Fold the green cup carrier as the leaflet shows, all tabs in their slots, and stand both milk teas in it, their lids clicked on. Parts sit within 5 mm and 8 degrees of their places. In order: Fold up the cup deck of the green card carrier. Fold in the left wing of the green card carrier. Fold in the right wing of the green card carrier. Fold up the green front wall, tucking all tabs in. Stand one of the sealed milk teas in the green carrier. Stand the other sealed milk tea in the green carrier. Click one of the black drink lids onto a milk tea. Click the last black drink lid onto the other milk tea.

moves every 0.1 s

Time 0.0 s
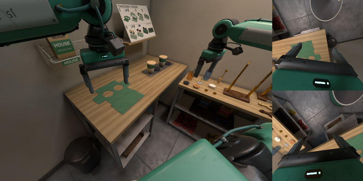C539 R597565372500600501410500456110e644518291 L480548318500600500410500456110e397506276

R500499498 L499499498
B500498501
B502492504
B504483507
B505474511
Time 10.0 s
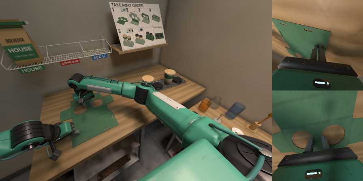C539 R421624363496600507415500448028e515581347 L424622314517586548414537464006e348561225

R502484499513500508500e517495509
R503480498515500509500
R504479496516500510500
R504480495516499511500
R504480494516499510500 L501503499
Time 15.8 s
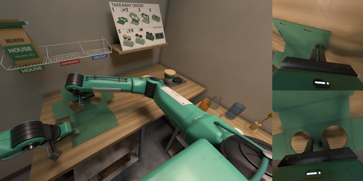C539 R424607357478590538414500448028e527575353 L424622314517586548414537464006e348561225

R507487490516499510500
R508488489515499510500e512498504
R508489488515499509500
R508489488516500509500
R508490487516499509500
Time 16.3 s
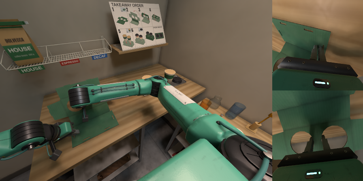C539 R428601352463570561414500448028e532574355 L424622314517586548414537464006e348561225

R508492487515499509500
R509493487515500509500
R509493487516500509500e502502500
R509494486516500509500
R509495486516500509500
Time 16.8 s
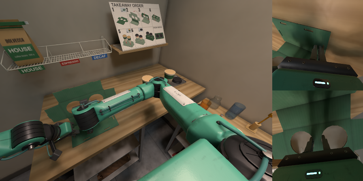C539 R432598345453542578414500448028e534576355 L424622314517586548414537464006e348561225

R509496486516499509500e498502499
R509497486516499509500e496502498
R509498486516500509500e495504498
R508498487515500508500e494506497 L500501498499500500500
R506499491509500505500e496504498 L495496490495500499500
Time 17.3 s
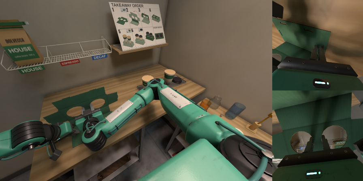C539 R436596339449513585414500448028e531578354 L424622314517586548414537464006e348561225

Re499500500 L488489480491500499500
L481480470487500499500
L477471464483500499500
L475464466481501499500
L476458473481501498500
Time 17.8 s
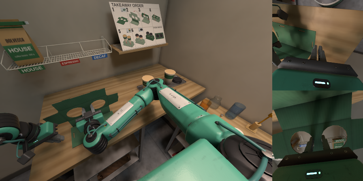C539 R437596337448507585415500448028e531578354 L414611300519595526415529456006e346553213

L480453486481501498500
L484449498481501499500e504475519
L489447508481501499500
L492448514481501498500
L492452521481501498500
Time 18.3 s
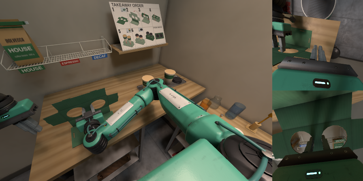C539 R437596337448507585414500448028e531578354 L406586299523597493415516450006e349541222

L490460526481501499540
L489483533481501499540e519488553
L489506536482501499540e522492553
L492518530486500499532e521492544
L495517520491500500500e516493529
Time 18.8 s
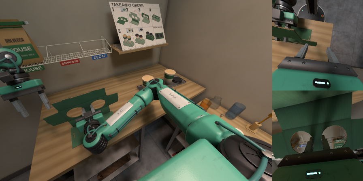C539 R437596337448507585414500448028e531578353 L400580315526589462415502448070e358534246

L498510508496500501500e509497516
Le504499507
L501500499
L501499500500500500500
hold
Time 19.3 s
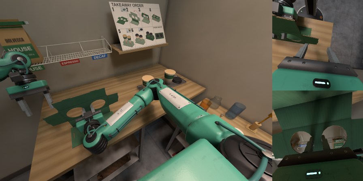C539 R437596337448507585414500448028e531578354 L399582318525587459415500448070e360533250

hold
L513504504
L526508508
L533510511499501500500
L530510510
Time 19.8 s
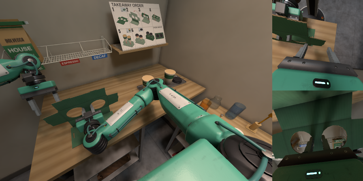C539 R437596337448507585414500448028e531578354 L407585321525587458414500448070e363534255

L520510504
L510510497
L505512492e498504499
L506515491e497505497
L506517491e497507498
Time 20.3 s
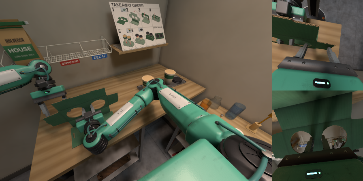C539 R437596337448507585415500448028e531578353 L413592320525587458414500449070e363537257

L506518490e497508498
L506517490
L507516491500500499480
L507510495
L507504500500500500465
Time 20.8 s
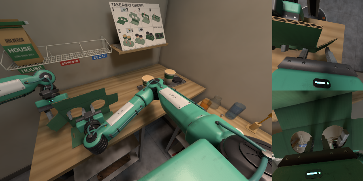C539 R437596337448507585415500448028e531578354 L416600316526587457414500449050e362540256

L507500502
L504500502500499501480
L505500502
L502500501
hold
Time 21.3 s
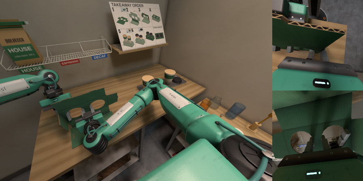C539 R436596337447507585415500447028e531578354 L419600318525587458414500449019e363541258

L502500500500500500495
R502499501
R503499500500501500514
R507500493497501498500
R513502484493501495500
R523503476488500493500e504507499
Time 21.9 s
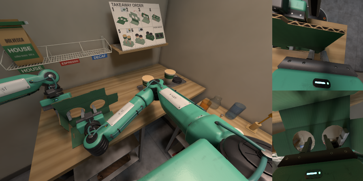C539 R439597334448513585415500448042e531579353 L419600318526587457414500449019e363541258

R532503476485500491500e511507501 L501500499501500501500
R539502485484500490500e523505504 L501503498507500505500
R543501496483500490500e535504505 L502505498513500508500
R544499504483501490500e545502508 L502507497517500510500
R543498510483501490500e548498506 L501508498518500511500
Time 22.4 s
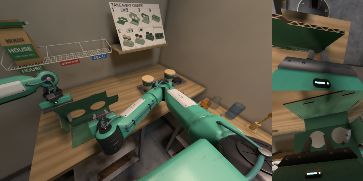C539 R458598329453545576415500448042e544582356 L419602317517594471414500449018e361538255

R543498512483500490500e552493504 L501509499518500511500
R543498512483500490500e554493502 L501509500518500510500
R543498512483500490500e555486500 L501510499517500510500
R543498512483500489500e554473498 L501510499516500509500
R542494512484501489500e554471497 L502511497
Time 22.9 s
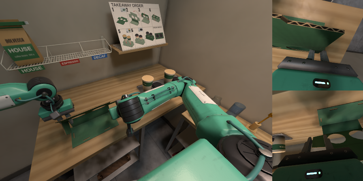C539 R480597335465574558415500448042e572575357 L420605316499600501414500449018e358533248

R537490513483501490500e548477493 L503512494502500501500
R522482516483500490500 L504514492497500498500
R505475517483500490500 L505514492496500497500
R485478513483500489500e480473508 L504514493496500497500
R473488508483500489528e468469510 L504513492496500498500
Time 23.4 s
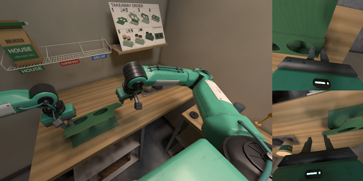C539 R488588343480593532414500448042e582563357 L421609313500600500414500449018e358536248

R468505502483500490500e462482509 L503512493496500498500
R470520496483500490500e460501507 L503511493496499498500e500506503
R472529492484500490500e463505505 L502510495497499498500
R474530491485500490500e464501503 L502507496498500498500
R480526492487500492500 L501506497498500499500
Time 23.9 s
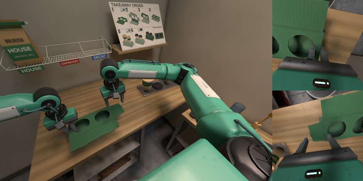C539 R473598341499600503414500448070e562559360 L423613311503600495414500449018e358537248

R486517494491500495500
R494509496496500498500
hold
hold
hold
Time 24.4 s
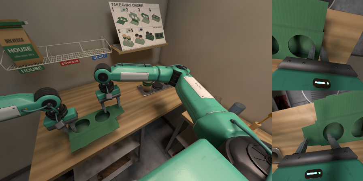C539 R469602340504600495414500448070e557561360 L423613310503600494414500449017e358538249

R501504499 L500501498497500498500
R501509499 L500499498495500496500
R501515499500499500500 L500497498494499496500
R502518499 L500497499494499496500
R502520498500499500500 L501498499
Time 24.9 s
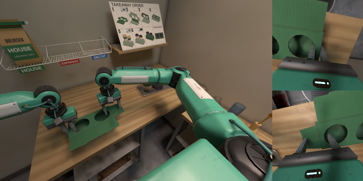C539 R470608340504600495415500448070e558564359 L423612310508599487414500449017e358539249

R502519498500499500480
R500512497
R497504496500500501476
R495501496
R497500498500500500490
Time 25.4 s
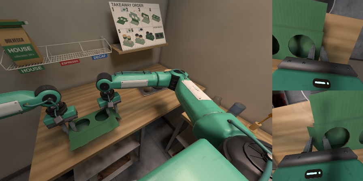C539 R469613338503600495415500447033e557567359 L424612310509599486414501449018e358539249

R496500497500500500490
R497500497500500500490
R498500497500500500490
hold
hold
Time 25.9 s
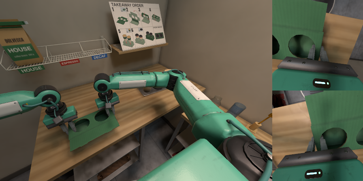C539 R467613337504600494415500447017e555567359 L424612310509599486414501449017e358539249

R501500501500500500496 L499499500499500501500
R500500502 L498500501
R499500503 L498500502
R499500503 L497500502
R500501502 L498500501
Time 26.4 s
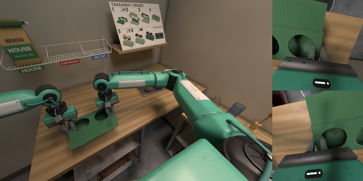C539 R466613338504600494415500447017e555567359 L423613311509598485414500449017e359539250

R500502501 L499501500
R501503501 L499503500
R501505500 L499504500
L500504499
hold
hold
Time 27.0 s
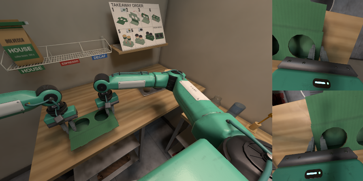C539 R466614339504600495415500447017e554568359 L423613311508599485414500449017e359540251

R501501500500499500519 L500504499499499500490
R501498500
R500489500501500501500 L499505499
R500480500503500502500 L499506499
R500476500504499503500e501485501
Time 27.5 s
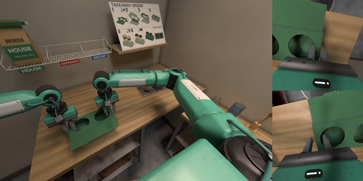C539 R466609339502600497415500447036e554566360 L422613311508599485414500449017e358540251

R499477498504499503509e500484501
R497484487502496502500
R496492475501492500500 L500506499500500500500
R495496469500490500500
R495497469500488500500
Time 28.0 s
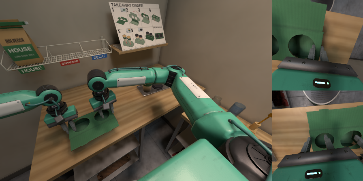C539 R464604329500600500422500437045e551561360 L423613311508599485414499449017e359540251

R497498480500473500500
R499498492500457500500
R501499499499448500500
R501500500499446500500e501500500
R500500500500445500500
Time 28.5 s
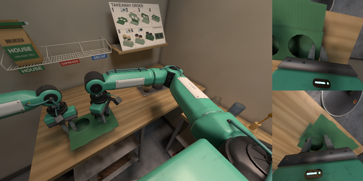C539 R464603326500600500492500400045e549562359 L423613311508599485414499449017e358540251

R500499500500446500500
R500499500500453500500
R500500498500463500500
R499501491500479500500
R498503484500492500500
